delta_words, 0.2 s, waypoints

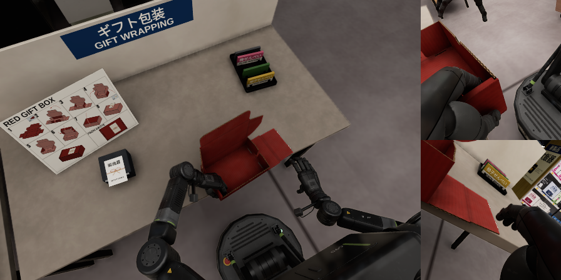R 382 1019 260, -9 90 43, -22 -44 87, 96, tips 15 -25 116, 21 118 116, 4 119 118, -13 119 114, -28 116 93. L 34 1015 171, 14 92 -36, -96 3 -28, 3, tips 18 -49 121, 21 -69 125, 4 -65 125, -13 -60 121, -28 -64 109. Base. Camera 1818, 1 92 39, 100 -1 0

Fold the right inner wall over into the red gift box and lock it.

R left 15 up 17 away 31 tipnear 9 ccw 6 tipright 4t500499500i500500500m500500501r500500500l500500500 L down 1 tipaway 0 close 3t500476486i500520494m500508497r501500500l500500500 B500500500
